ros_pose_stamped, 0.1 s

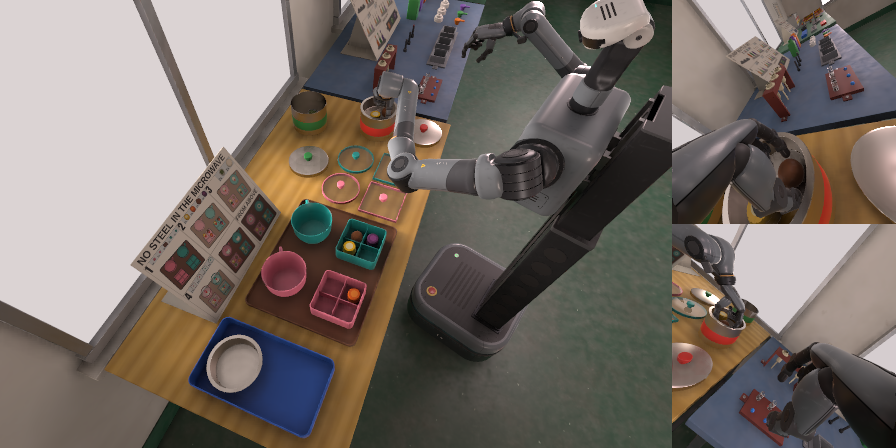R 468 -419 236, 24 8 -97, 91 34 25, 26, tips 17 17 123, 26 76 125, 6 43 74, -13 41 66. L 632 -106 103, -5 -7 -100, -74 67 -1, 28, tips 17 -16 123, 26 -76 125, 6 -44 75, -13 -41 66. Base. Camera 60 906 1026, 35 -43 -83, -78 -62 -1
right_pose: {position: {x: 0.4680, y: -0.4191, z: 0.2363}, orientation: {x: 0.564, y: 0.816, z: 0.100, w: 0.075}}
right_gripper: {position: 0.0259}
right_thumb: {thumb_x: 0.0169, thumb_y: 0.0173, thumb_z: 0.1232}
right_index: {index_x: 0.0262, index_y: 0.0761, index_z: 0.1250}
right_middle: {middle_x: 0.0056, middle_y: 0.0433, middle_z: 0.0744}
right_ring: {ring_x: -0.0131, ring_y: 0.0406, ring_z: 0.0665}
left_pose: {position: {x: 0.6319, y: -0.1064, z: 0.1030}, orientation: {x: 0.404, y: -0.914, z: 0.022, w: 0.037}}
left_gripper: {position: 0.0277}
left_thumb: {thumb_x: 0.0168, thumb_y: -0.0159, thumb_z: 0.1235}
left_index: {index_x: 0.0262, index_y: -0.0763, index_z: 0.1245}
left_middle: {middle_x: 0.0056, middle_y: -0.0440, middle_z: 0.0746}
left_ring: {ring_x: -0.0131, ring_y: -0.0405, ring_z: 0.0662}
base: {forward: 0.0000, left: 0.0000, turn_left: 0.000}

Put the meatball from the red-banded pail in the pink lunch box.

right_pose: {position: {x: 0.4679, y: -0.4189, z: 0.2365}, orientation: {x: 0.564, y: 0.816, z: 0.100, w: 0.075}}
right_gripper: {position: 0.0261}
right_thumb: {thumb_x: 0.0170, thumb_y: 0.0171, thumb_z: 0.1232}
right_index: {index_x: 0.0261, index_y: 0.0762, index_z: 0.1250}
right_middle: {middle_x: 0.0056, middle_y: 0.0434, middle_z: 0.0742}
right_ring: {ring_x: -0.0132, ring_y: 0.0406, ring_z: 0.0666}
left_pose: {position: {x: 0.6318, y: -0.1064, z: 0.1030}, orientation: {x: 0.404, y: -0.914, z: 0.022, w: 0.037}}
left_gripper: {position: 0.0205}
left_thumb: {thumb_x: 0.0168, thumb_y: -0.0219, thumb_z: 0.1235}
left_index: {index_x: 0.0262, index_y: -0.0723, index_z: 0.1245}
left_middle: {middle_x: 0.0056, middle_y: -0.0440, middle_z: 0.0739}
left_ring: {ring_x: -0.0133, ring_y: -0.0405, ring_z: 0.0663}
base: {forward: -0.0001, left: 0.0000, turn_left: 0.000}
